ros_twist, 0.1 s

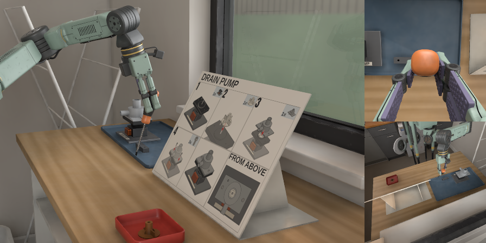R 687 -159 161, 29 -6 -96, -21 -98 0, 31. Base. Camera -20 -1272 403, 58 78 -22, 80 -60 0

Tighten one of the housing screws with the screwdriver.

twist: {linear: {x: -0.069, y: 0.013, z: 0.010}, angular: {x: 0.07, y: 0.38, z: 0.00}}
gripper: {position: 0.000}
cmd_vel: {linear: {x: 0.000, y: 0.000}, angular: {z: 0.00}}
